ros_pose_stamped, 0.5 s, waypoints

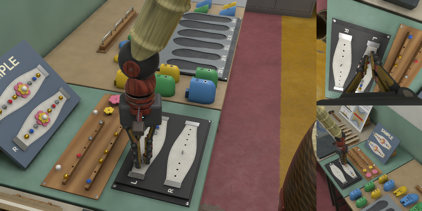R 538 -35 33, 0 0 -100, 97 26 0, 9. Camera 362 523 651, 19 -77 -62, -97 -23 0
pose: {position: {x: 0.5377, y: -0.0354, z: 0.0330}, orientation: {x: -0.607, y: -0.794, z: -0.001, w: 0.000}}
gripper: {position: 0.0091}

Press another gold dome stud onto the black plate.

pose: {position: {x: 0.5377, y: -0.0364, z: 0.0365}, orientation: {x: -0.607, y: -0.794, z: -0.001, w: 0.000}}
gripper: {position: 0.0212}
